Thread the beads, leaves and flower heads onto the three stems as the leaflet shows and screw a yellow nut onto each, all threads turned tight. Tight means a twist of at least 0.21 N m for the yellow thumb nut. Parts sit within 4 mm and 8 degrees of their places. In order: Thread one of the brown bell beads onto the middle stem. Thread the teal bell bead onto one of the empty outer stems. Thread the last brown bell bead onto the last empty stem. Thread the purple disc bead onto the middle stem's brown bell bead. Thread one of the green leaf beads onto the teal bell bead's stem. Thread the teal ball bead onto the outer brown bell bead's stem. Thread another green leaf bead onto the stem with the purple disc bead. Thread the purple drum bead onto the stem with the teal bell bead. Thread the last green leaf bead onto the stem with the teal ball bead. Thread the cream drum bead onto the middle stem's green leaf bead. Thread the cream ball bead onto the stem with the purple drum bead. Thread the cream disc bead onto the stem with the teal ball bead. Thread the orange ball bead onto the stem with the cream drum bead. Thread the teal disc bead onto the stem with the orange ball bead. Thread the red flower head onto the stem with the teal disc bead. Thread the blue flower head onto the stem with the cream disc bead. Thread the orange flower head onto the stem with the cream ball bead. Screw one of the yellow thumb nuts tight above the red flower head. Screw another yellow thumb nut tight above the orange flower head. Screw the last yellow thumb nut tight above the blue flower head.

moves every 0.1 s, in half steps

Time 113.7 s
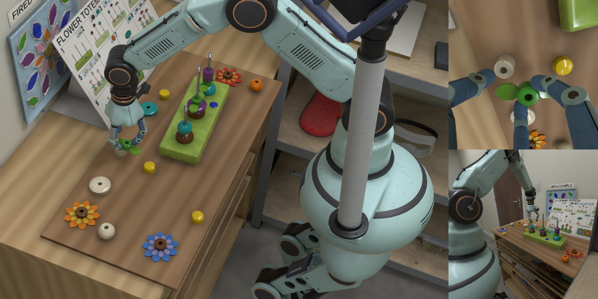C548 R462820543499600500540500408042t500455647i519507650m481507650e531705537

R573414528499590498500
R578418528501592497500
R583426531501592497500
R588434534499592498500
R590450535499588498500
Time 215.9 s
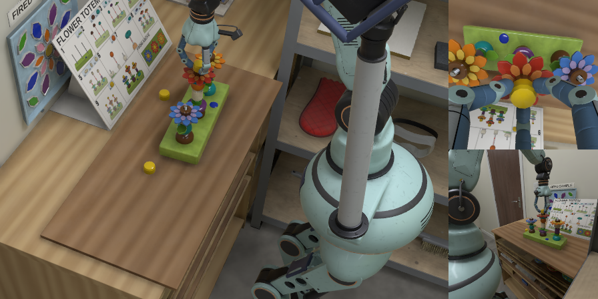C548 R505788580500600500426500432027t500479646i519510646m481511646e569679544

R500498500502618499500
R500498500500620500500
R500498500500620500500
R500498500500620500500
R500498500500618500500
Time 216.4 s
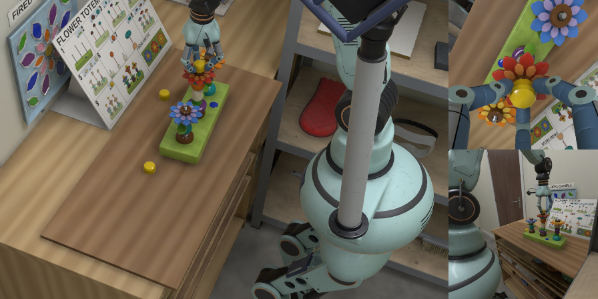C548 R505788580500600500407500538027t500479646i519510646m481511646e569679543

R500498500500618500500
R500498500500618500500i493499497m505494497
R500498500499618498500
R500498500499620498500
R500498500502620499500
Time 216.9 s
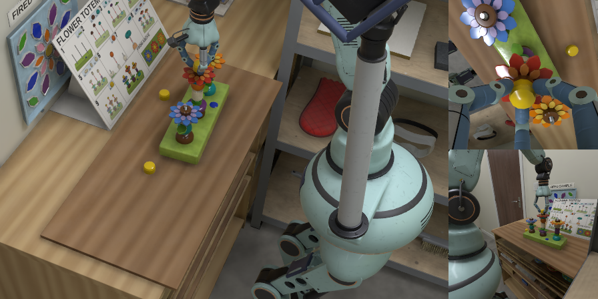C548 R505788580500600500493500600027t500479646i518511646m480510646e569679544

R500498500502620499500
R500498500500618500500
R500498500500618500500i495497498m507496497
R500498500502618499500
R499498498502618499500
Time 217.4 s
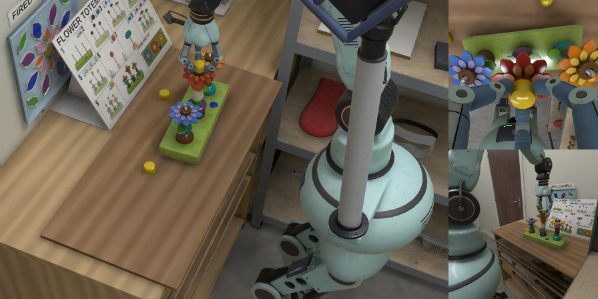C548 R505788580500600500587500550027t500479646i518511646m481510646e569679544

R499498498500618500500
R500498500500618500500
R500500500500612500500
R500498500500570500500
R500498500500524500500
